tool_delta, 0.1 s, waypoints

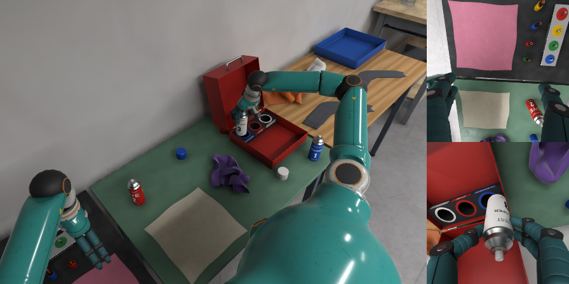R 104 788 939, -16 94 30, -89 -1 -46, 37, tips 0 -28 145, 12 26 146, -12 26 146. L -341 710 357, 1 100 0, -69 1 73, 126, tips 0 75 145, 12 -74 147, -12 -74 147. Base. Camera 948, -2 70 71, 100 2 0

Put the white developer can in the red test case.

R477429507505500512485t500522493i500483495m500482495 L500500500 B500500500
